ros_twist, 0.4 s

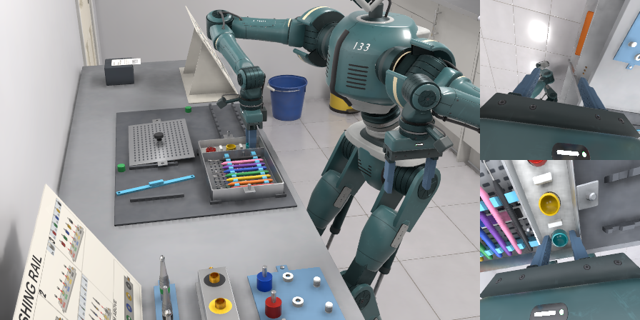R 341 -141 35, 0 0 -100, -32 -95 0, 36. L 293 442 172, 0 0 -100, 94 -34 0, 75. Base. Camera 1119 1200 785, -43 -78 -46, -87 49 -1

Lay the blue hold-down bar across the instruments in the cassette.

right_twist: {linear: {x: 0.018, y: 0.002, z: 0.062}, angular: {x: 0.00, y: 0.00, z: 0.02}}
right_gripper: {position: 0.036}
left_twist: {linear: {x: 0.000, y: 0.000, z: 0.000}, angular: {x: 0.00, y: 0.00, z: 0.00}}
left_gripper: {position: 0.075}
cmd_vel: {linear: {x: 0.000, y: 0.000}, angular: {z: 0.000}}
